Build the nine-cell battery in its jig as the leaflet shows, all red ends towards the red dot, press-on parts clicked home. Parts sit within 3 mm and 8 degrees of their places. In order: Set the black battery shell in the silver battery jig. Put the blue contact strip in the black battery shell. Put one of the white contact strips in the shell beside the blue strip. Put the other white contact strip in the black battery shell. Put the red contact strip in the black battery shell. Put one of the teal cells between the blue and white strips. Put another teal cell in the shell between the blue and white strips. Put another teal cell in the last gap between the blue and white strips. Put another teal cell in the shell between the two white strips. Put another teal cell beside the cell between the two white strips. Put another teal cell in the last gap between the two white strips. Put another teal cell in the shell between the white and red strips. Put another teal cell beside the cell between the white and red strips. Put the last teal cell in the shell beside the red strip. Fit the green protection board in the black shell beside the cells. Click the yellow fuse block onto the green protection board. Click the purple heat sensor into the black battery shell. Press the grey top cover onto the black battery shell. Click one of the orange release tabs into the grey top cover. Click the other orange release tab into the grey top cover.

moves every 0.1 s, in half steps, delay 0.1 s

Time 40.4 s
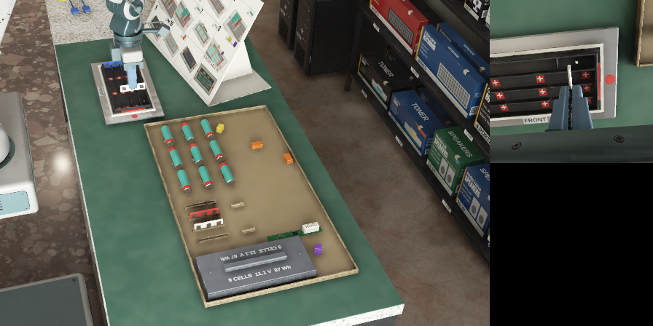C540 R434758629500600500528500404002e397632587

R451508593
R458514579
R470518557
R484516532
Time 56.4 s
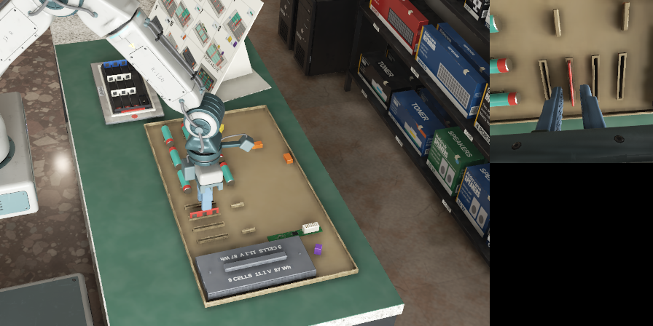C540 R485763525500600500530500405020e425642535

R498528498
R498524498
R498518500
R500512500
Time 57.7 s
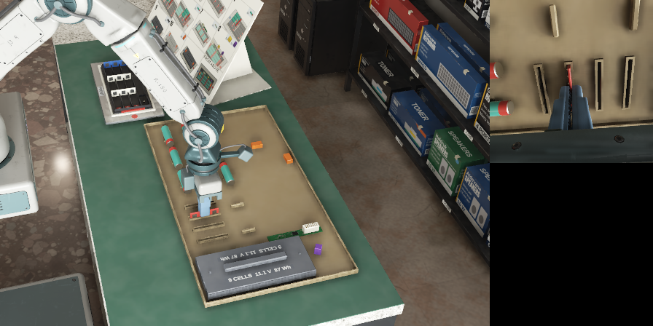C540 R485769524499600500530500405002e428644534

R487456519
R471454550
R459462575
R451476587
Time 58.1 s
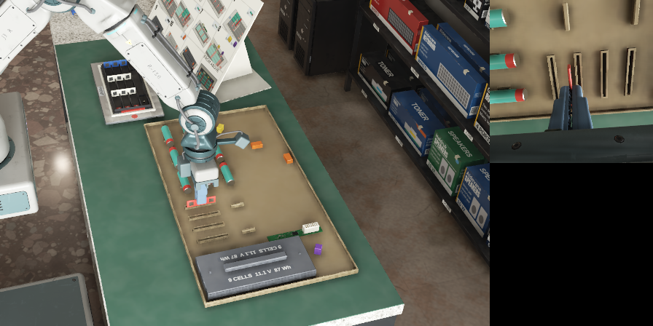C540 R481761531500600500530500405002e420637540

R450488591
R449494593
R449498593
R449500593
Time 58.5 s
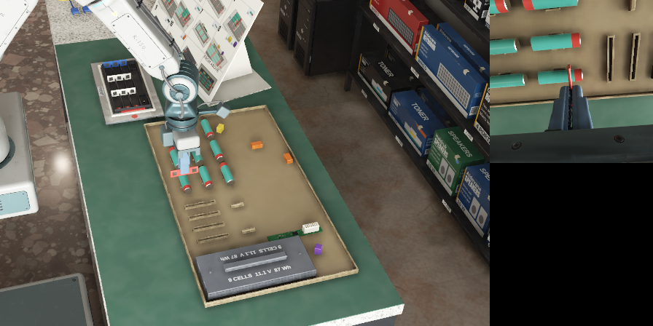C540 R472758548500600500530500405002e415632547

R448500591
R449498593
R447500594
R449500593
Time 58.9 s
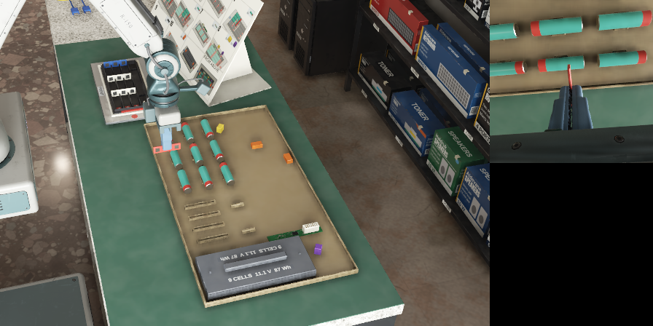C540 R461758567500600499530500405002e409629557

R446500592502502500500
R446500592
R447500594
R449502593
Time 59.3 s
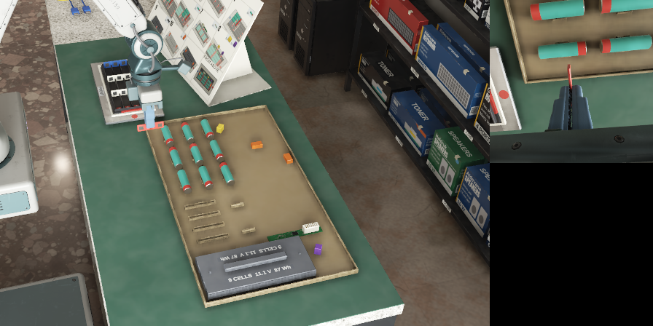C540 R449758587500600500529500404002e403627566

R448506591
R448510589
R456514578
R470516555
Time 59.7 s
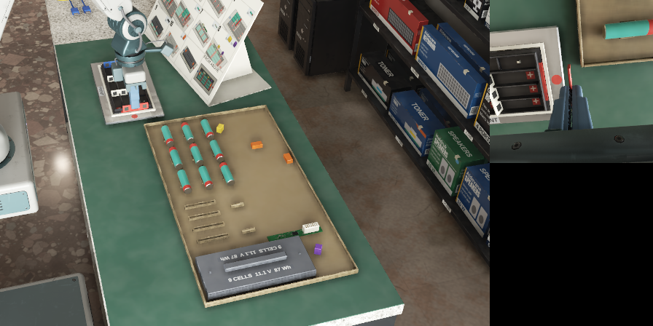C540 R438759606500600500529500404002e399628575

R484514532
R494508513
R498502502
hold
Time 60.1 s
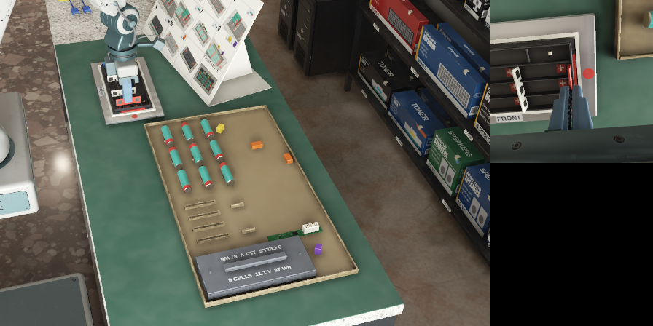C540 R434762614500600500529500404002e399630581

hold
hold
hold
R498504498
R498508498
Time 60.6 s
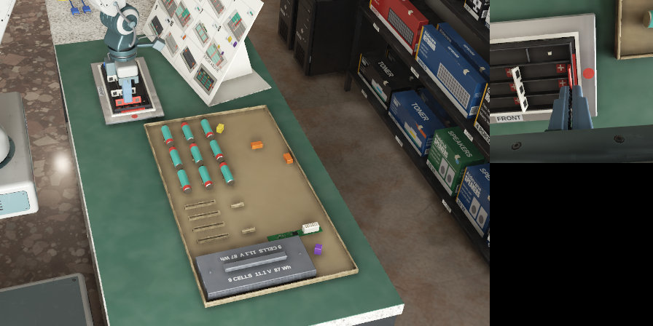C540 R434762614500600500529500404002e399630581

R498510498498500500500
R500512500
R500512500
R500512500
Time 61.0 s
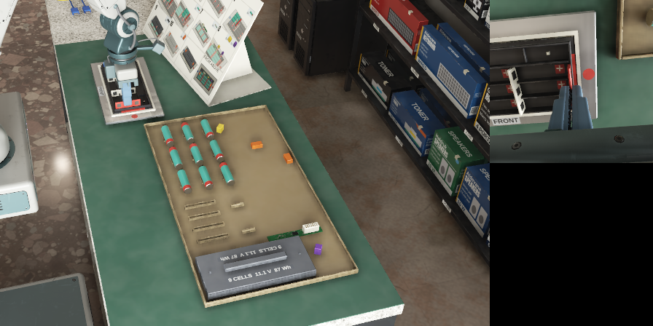C540 R434765614500600499529499404002e400631582

R500512498
R500512498
R500510498
R500506500
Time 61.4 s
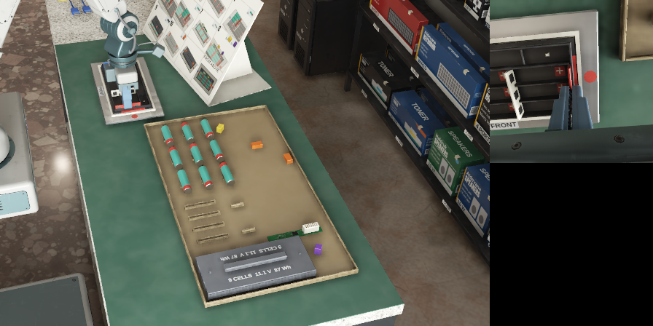C540 R434767614500600499529499404002e401632583

R500504500
hold
hold
R500500500
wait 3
R500500500500500500540
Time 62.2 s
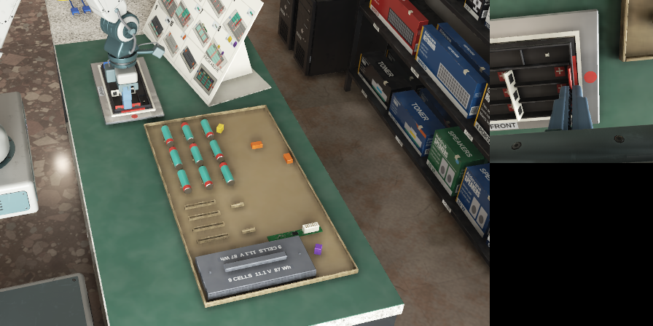C540 R434767614500600499529499404002e402632584

R500500500500500500540
R500500500500500500540
R500500500500500500533
hold
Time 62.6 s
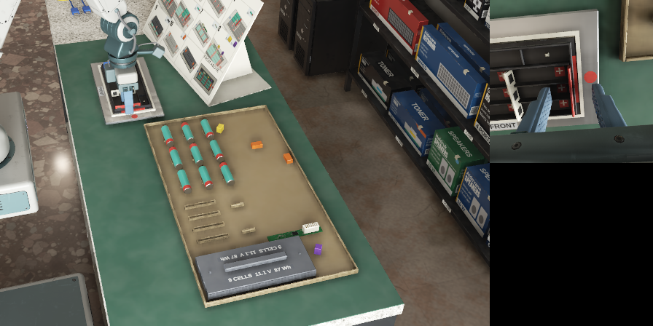C540 R434767614500600499529499404059e402632584

hold
R502494500
R504480497
R514468487
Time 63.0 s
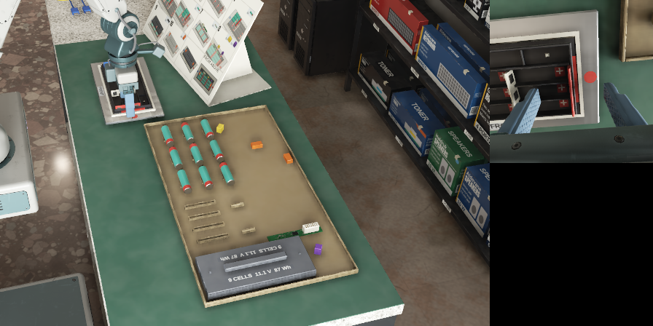C540 R434765614500600499529499404075e401632583

R536468467
R559474446
R573484435
R577492434502498500500
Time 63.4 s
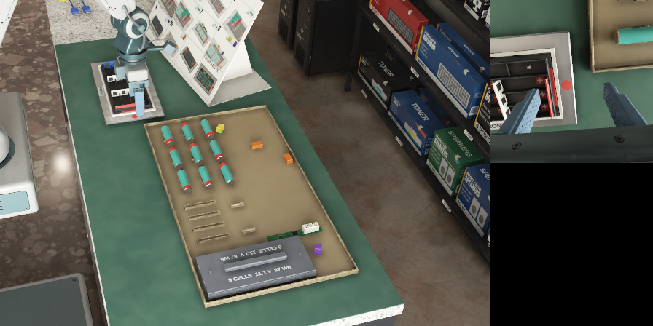C540 R445760604500600499529499404075e403630575

R575502435
R566508441
R549514456
R530514474
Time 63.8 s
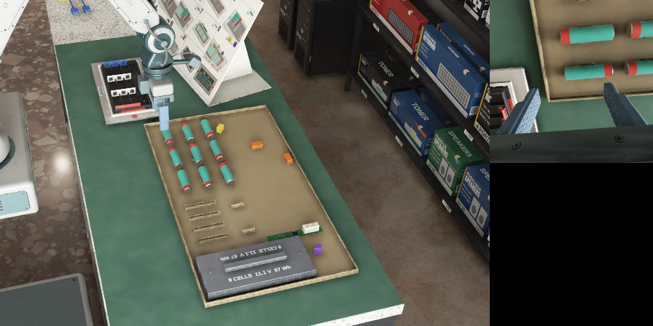C540 R458761592500600500530500405075e411632569

R514510487
hold
hold
hold
R500512498
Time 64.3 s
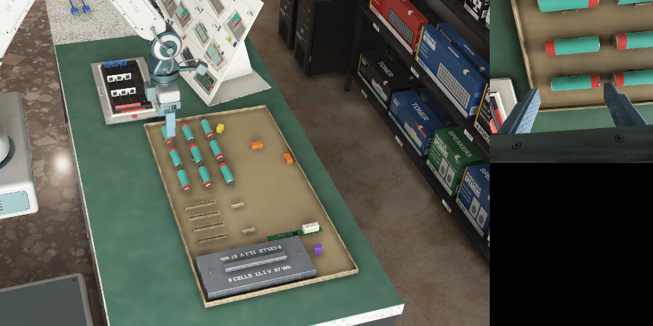C540 R460762591500600500530500405075e412633569

R501522494
R501526494
R501524496
R500518498
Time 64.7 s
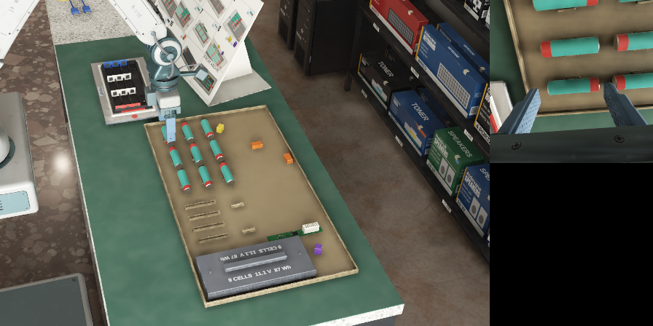C540 R460766590500600500530500405075e415635569

R500512500
hold
R500502500
hold
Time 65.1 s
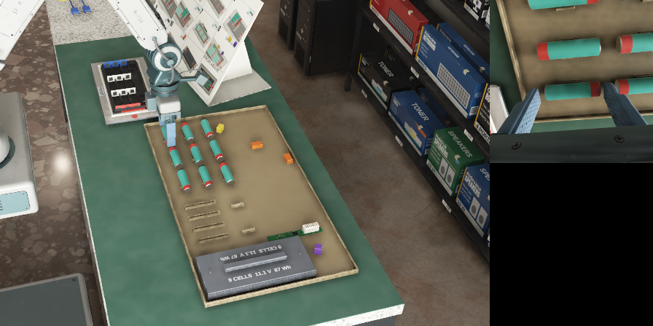C540 R460769590500600500530500405075e416636570

hold
R500498500500500500460
R500498500500500500460
R500500500500500500460
R500500500500500500490
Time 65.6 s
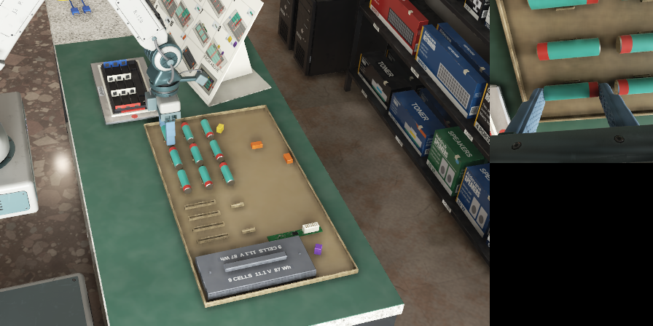C540 R460769590500600500530500405064e416637570

R500496500500500500490
R498478500500500500490
R496458509
R479452539
R463458572
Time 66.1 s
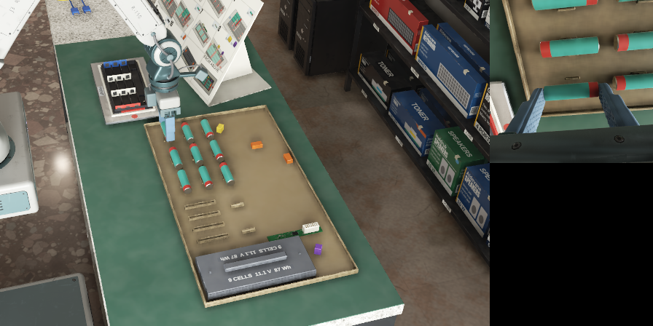C540 R460765590500600500530500405064e413634569

R453472593
R452484599
R450492599
R450496601
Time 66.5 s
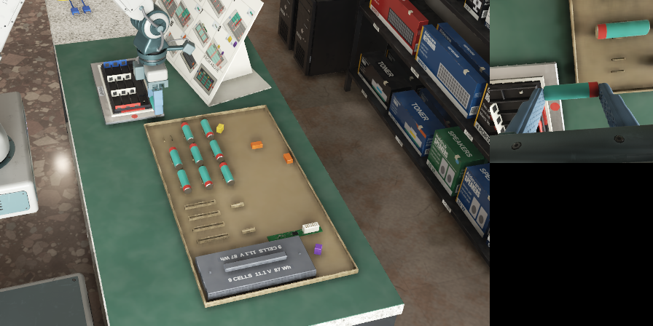C540 R450758611500600500530500405064e404632579

R448498602
R448500600
R450500599
R450500599
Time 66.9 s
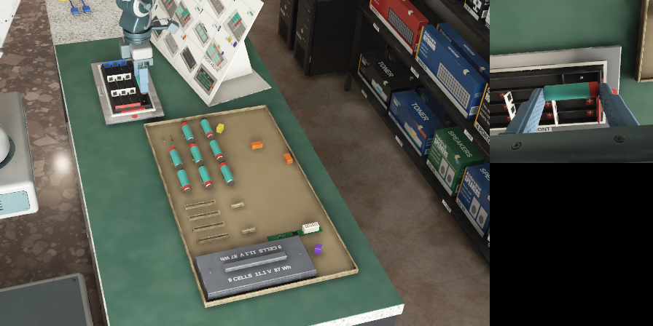C540 R439758632500600500530499405064e399634589

R450502599
R451506595500502502500
R461512575
R474514548
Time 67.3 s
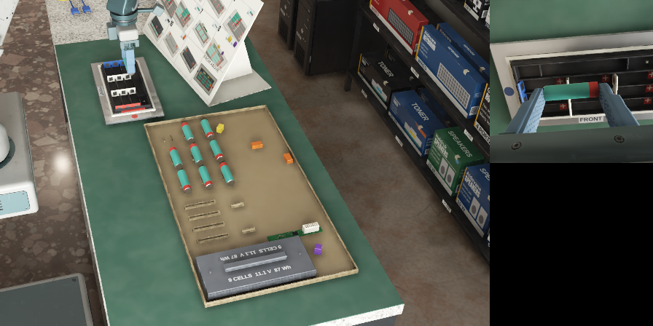C540 R429759652500600499529499404064e396639600

R488510523
hold
hold
hold
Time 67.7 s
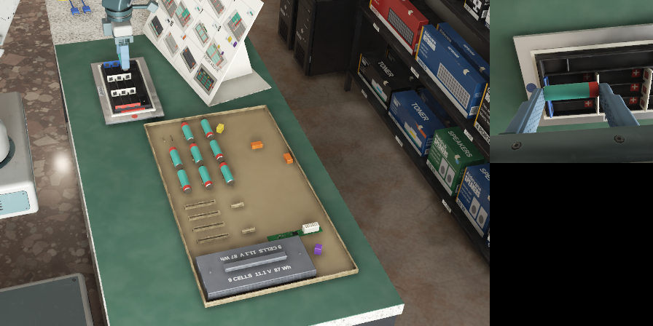C540 R426761657500600499529500404064e396640602

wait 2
R502502500
R504506499
R504510499
R502512500
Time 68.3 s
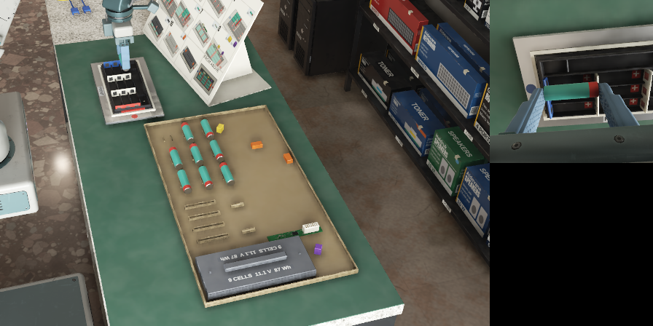C540 R427761657500600500529500404064e396641602

R500512500
R498512500
R500510500
R500510500
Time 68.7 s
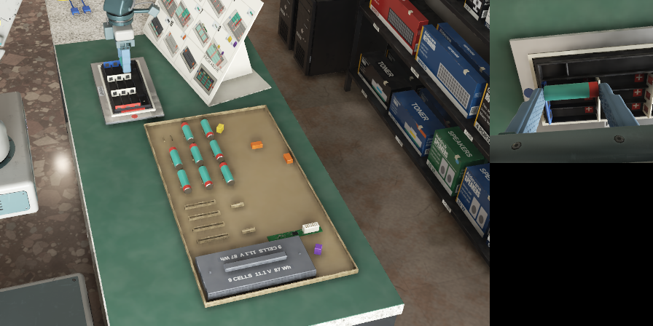C540 R427764657500600499529500404064e397642604

R500510500
hold
hold
R500500498502500500511
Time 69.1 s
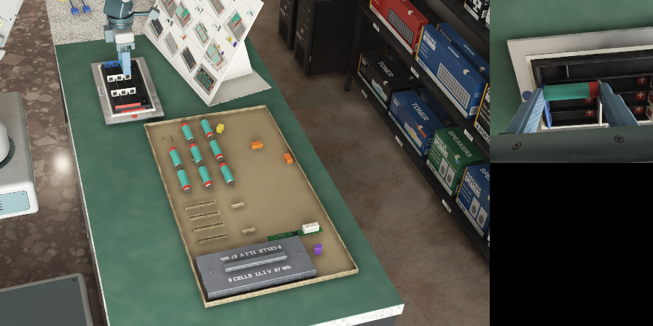C540 R427766657500600499529500404064e397643604

hold
hold
hold
hold
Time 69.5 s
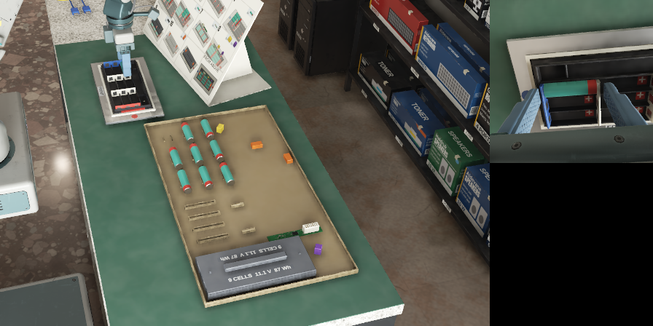C540 R427766657500600500529500404075e397643604

R504486497
R509470492
R530468468
R554478443
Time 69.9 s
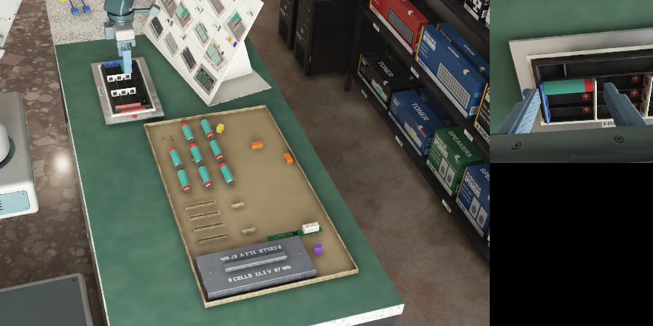C540 R428762656500600500529500404075e397641602

R570490428
R573496423
R573500423
R573500423
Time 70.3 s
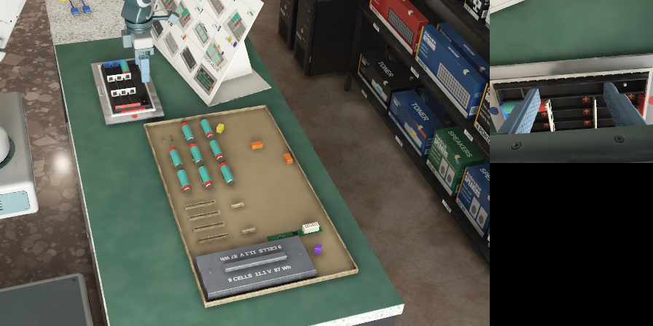C540 R444760638500600501529501404075e404638592

R573498423498498498500
R573498423
R573500423
R575500423
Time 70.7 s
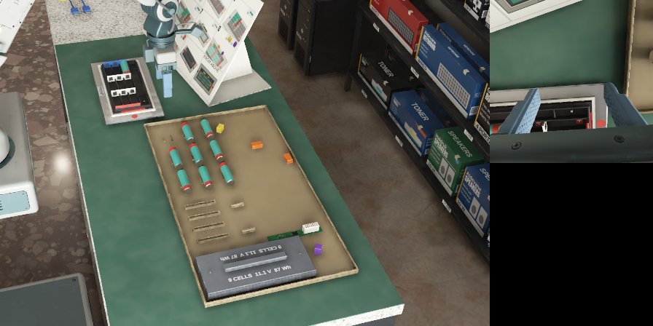C540 R458760624500600500530500405075e409638586

R573500423
R571502423
R571504423
R569506426
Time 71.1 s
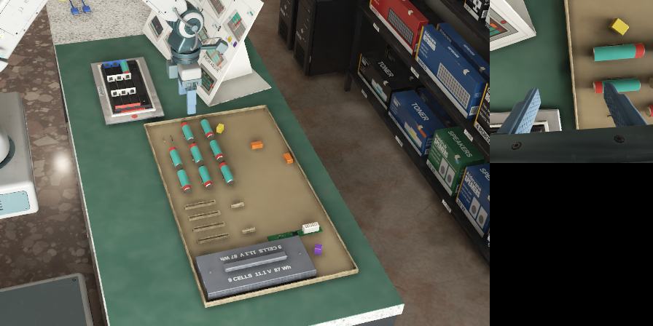C540 R473760608500600500530500405075e417640578

R556510440
R537514460500498500500
R521512480
hold
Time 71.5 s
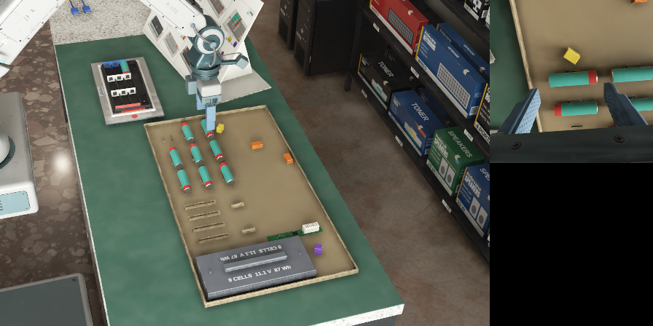C540 R484762597500600500531500405075e424643572

hold
hold
hold
R500510502500502500500
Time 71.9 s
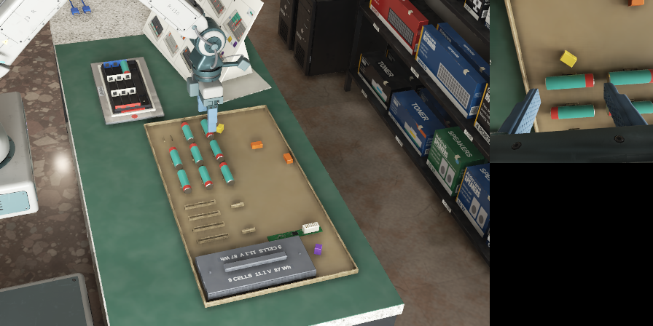C540 R484763596500600500531500405075e425644571

R501522504
R501528504
R500524502
R500518500
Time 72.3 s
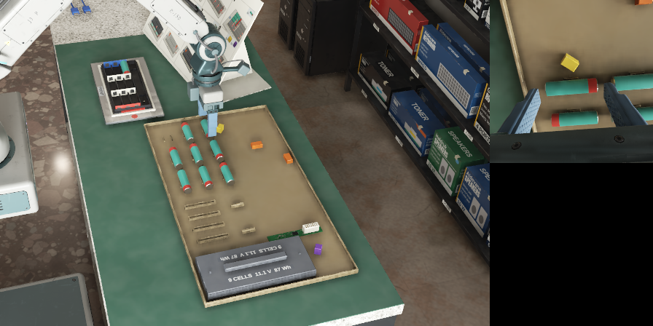C540 R484768597500600500530500405075e427647573

R500512500
hold
hold
hold
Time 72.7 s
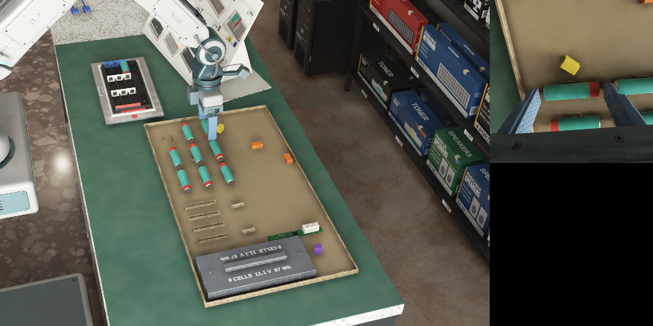C540 R484769597500600500530500405075e428647573

R500500500500500500460
R500500500500500500460
R500500500500500500490
R500500500500500500490
R498488500500500500490
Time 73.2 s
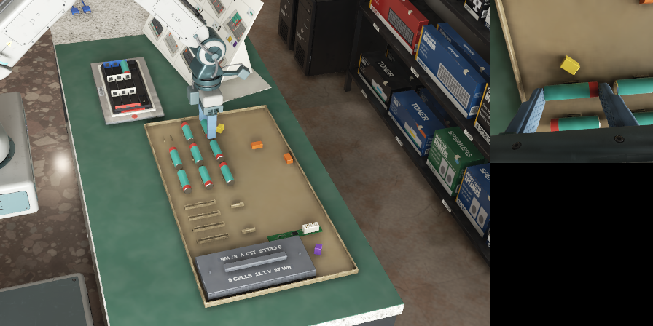C540 R484769597500600500530500405064e428647573

R496468503
R481454516
R455452541
R433464564
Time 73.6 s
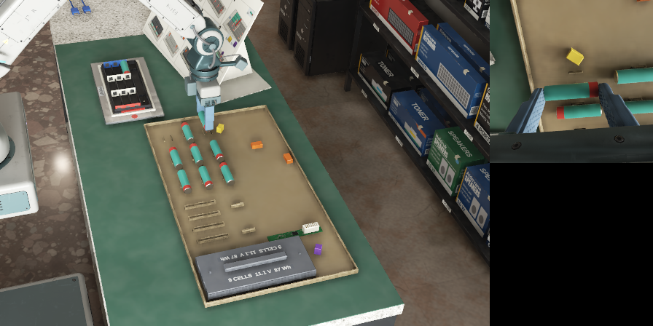C540 R480761601500600500530500405064e422642573

R423478574
R421488574
R421494574
R419498575
